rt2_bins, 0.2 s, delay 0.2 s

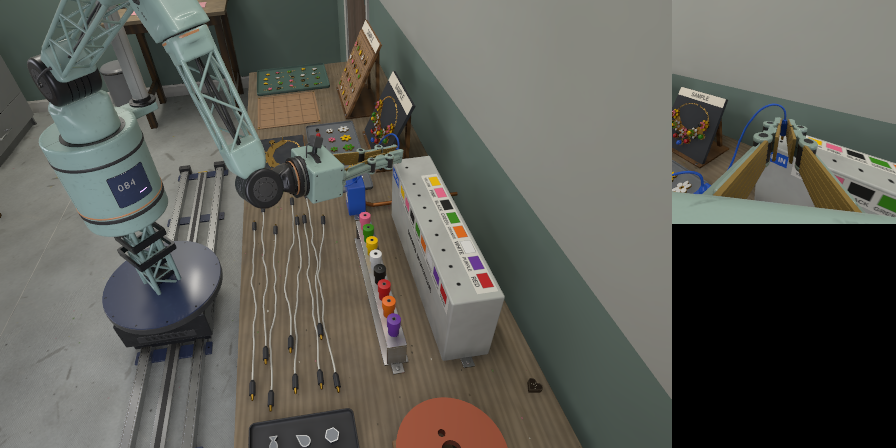R 929 322 245, 38 92 -13, 92 -38 1, 11. Camera 1434 -450 844, -51 55 -66, 77 63 -7

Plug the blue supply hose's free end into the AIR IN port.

0 130 132 125 128 128 128 254
